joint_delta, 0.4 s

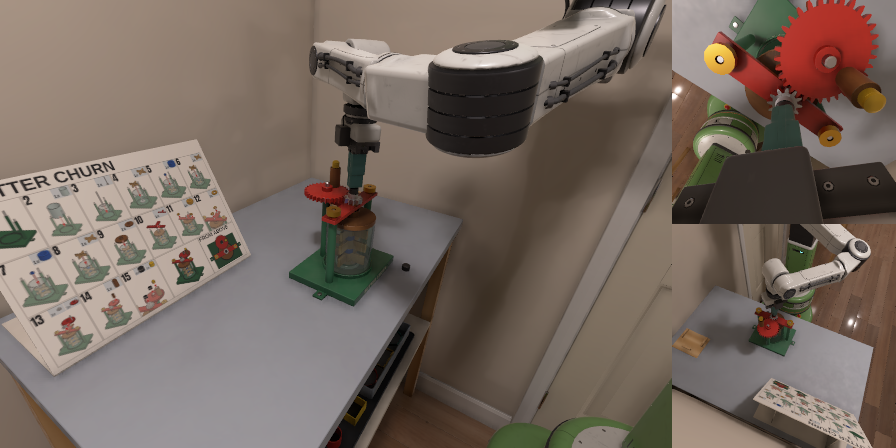R joints -80 77 92 118 -77 -94 -88, 671 129 227, 0 0 -100, 78 -63 0, 0. Torso joints 581. Base. Camera 359 724 472, 45 -76 -46, -84 -53 6

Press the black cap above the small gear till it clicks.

R499493510495511505503500 T499 B500500500
